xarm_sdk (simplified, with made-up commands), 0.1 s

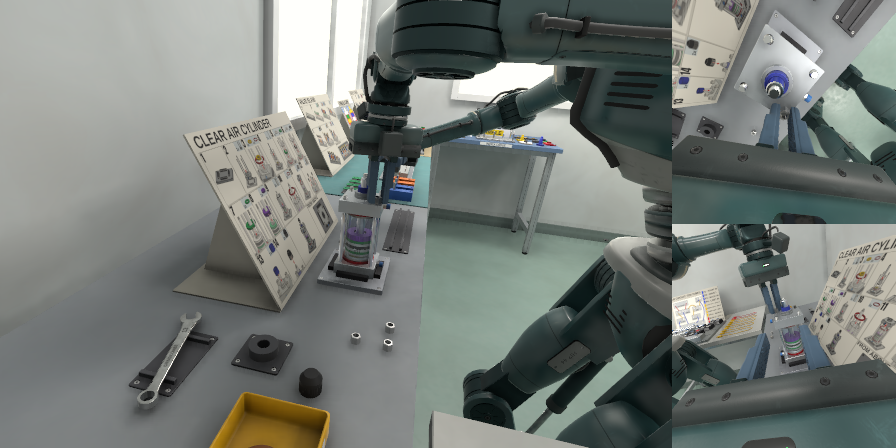R 424 -256 967, 12 99 -1, 99 -12 0, 40. L 420 -35 949, 1 1 -100, -95 -33 -1, 12. Base. Camera 376 608 1143, 16 -92 -37, -98 -20 7
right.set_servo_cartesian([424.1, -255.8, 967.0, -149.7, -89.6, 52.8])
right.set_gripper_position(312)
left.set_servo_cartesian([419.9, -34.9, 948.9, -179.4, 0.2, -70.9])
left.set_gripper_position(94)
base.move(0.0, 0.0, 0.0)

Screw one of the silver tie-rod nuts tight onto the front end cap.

right.set_servo_cartesian([424.0, -256.0, 967.2, -150.0, -89.6, 53.1])
left.set_servo_cartesian([419.6, -35.9, 948.9, -179.4, 0.2, -70.4])
left.set_gripper_position(171)
